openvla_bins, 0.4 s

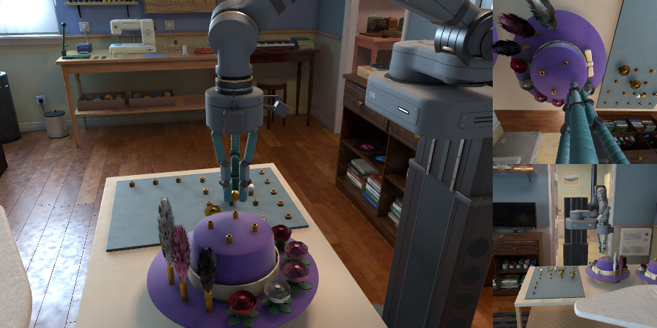R -21 55 782, 0 91 41, -87 -20 45, 17. Camera 1336, 0 -91 -41

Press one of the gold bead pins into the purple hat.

128 133 131 128 128 128 14
